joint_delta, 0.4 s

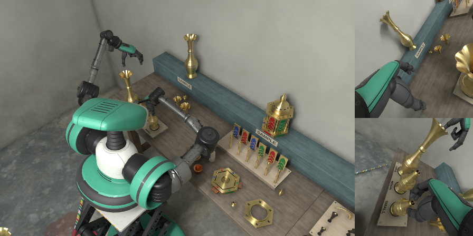R joints 95 6 -79 95 70 -68 26, 428 198 141, -2 0 -100, 44 90 -1, 25, tips 15 26 125, 23 66 126, 6 66 125, -10 43 56, -22 42 51. L joints 87 56 -28 56 81 -99 -45, 579 480 253, 0 -1 -100, -77 64 0, 86, tips 15 4 124, 24 -97 125, 6 -98 126, -10 -41 66, -21 -39 60. Torso joints 189. Base. Camera -245 -652 1208, 49 48 -73, 65 -76 -7

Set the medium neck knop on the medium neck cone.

R525534537539523456524514t500493500i500508500m500507500r500498510l501498507 L500500500501500500501501t500501499i500500500r500500500l500500500 B500500500
